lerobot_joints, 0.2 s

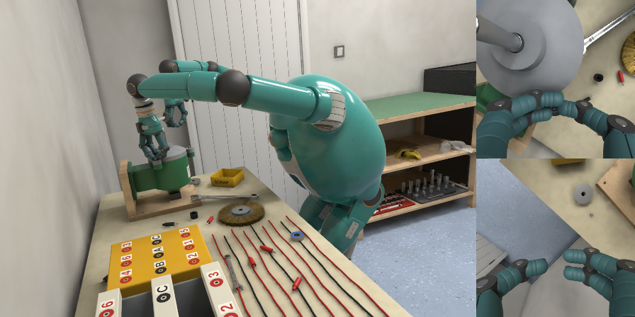R joints 136 83 -88 103 113 -96 5, 486 -261 1015, -1 -1 -100, 72 70 -1, 17, tips 0 -18 129, 12 17 130, -12 16 131. L joints 133 45 -90 63 -62 91 168, 600 70 986, -6 -11 -99, -54 84 -6, 0, tips 0 10 129, 12 0 128, -12 -11 132. Torso joints 376. Base. Camera 631 1170 1282, -25 -92 -29, -95 29 -12
{"right_j1.pos": 136.3, "right_j2.pos": 82.6, "right_j3.pos": -88.5, "right_j4.pos": 102.8, "right_j5.pos": 113.4, "right_j6.pos": -96.3, "right_j7.pos": 5.1, "right_grip.pos": 13, "right_thumb_x.pos": 0.0, "right_thumb_y.pos": -17.6, "right_thumb_z.pos": 129.3, "right_index_x.pos": 11.5, "right_index_y.pos": 16.6, "right_index_z.pos": 130.4, "right_middle_x.pos": -11.5, "right_middle_y.pos": 16.4, "right_middle_z.pos": 130.5, "left_j1.pos": 133.5, "left_j2.pos": 44.6, "left_j3.pos": -90.1, "left_j4.pos": 62.6, "left_j5.pos": -62.1, "left_j6.pos": 91.1, "left_j7.pos": 168.4, "left_grip.pos": 0, "left_thumb_x.pos": 0.0, "left_thumb_y.pos": 9.6, "left_thumb_z.pos": 129.3, "left_index_x.pos": 11.5, "left_index_y.pos": 0.4, "left_index_z.pos": 127.6, "left_middle_x.pos": -11.5, "left_middle_y.pos": -11.3, "left_middle_z.pos": 131.7, "t1.pos": 376.0, "forward.pos": 0.0, "left.pos": 0.0, "turn_left.pos": 0.0}

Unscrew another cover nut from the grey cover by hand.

{"right_j1.pos": 136.3, "right_j2.pos": 82.6, "right_j3.pos": -88.5, "right_j4.pos": 102.8, "right_j5.pos": 113.4, "right_j6.pos": -96.3, "right_j7.pos": 5.1, "right_grip.pos": 14, "right_thumb_x.pos": 0.0, "right_thumb_y.pos": -18.0, "right_thumb_z.pos": 129.9, "right_index_x.pos": 11.5, "right_index_y.pos": 16.9, "right_index_z.pos": 130.5, "right_middle_x.pos": -11.5, "right_middle_y.pos": 16.7, "right_middle_z.pos": 130.7, "left_j1.pos": 133.4, "left_j2.pos": 44.4, "left_j3.pos": -90.2, "left_j4.pos": 62.4, "left_j5.pos": -61.9, "left_j6.pos": 91.0, "left_j7.pos": 168.9, "left_grip.pos": 1, "left_thumb_x.pos": 0.0, "left_thumb_y.pos": 11.5, "left_thumb_z.pos": 129.3, "left_index_x.pos": 11.5, "left_index_y.pos": -1.6, "left_index_z.pos": 127.6, "left_middle_x.pos": -11.5, "left_middle_y.pos": -14.3, "left_middle_z.pos": 131.7, "t1.pos": 375.9, "forward.pos": 0.0, "left.pos": 0.0, "turn_left.pos": 0.0}
